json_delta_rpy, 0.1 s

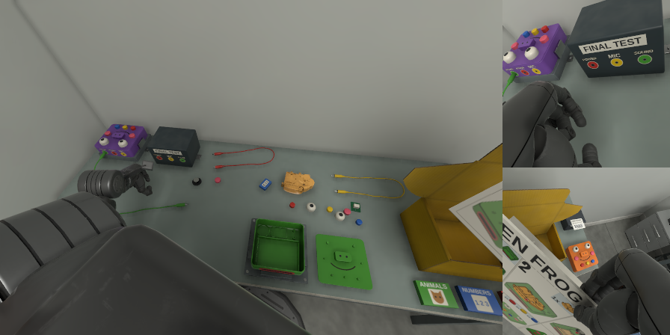R 317 -407 571, -19 12 -97, 84 -49 -23, 0, tips 15 41 124, 21 53 125, 3 51 124, -13 50 122, -27 51 108. L 213 529 73, 16 -11 -98, -57 -82 0, 11, tips 18 -28 106, 18 -66 108, 6 -43 74, -10 -40 66, -21 -40 59. Base. Head 30 52. Camera 55 36 664, 53 31 -79, 50 -87 0

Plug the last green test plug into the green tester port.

{"left": {"position": {"x": -0.9, "y": -17.4, "z": -5.2}, "rotation": {"roll": -0.2, "pitch": -0.3, "yaw": -3.1}}}
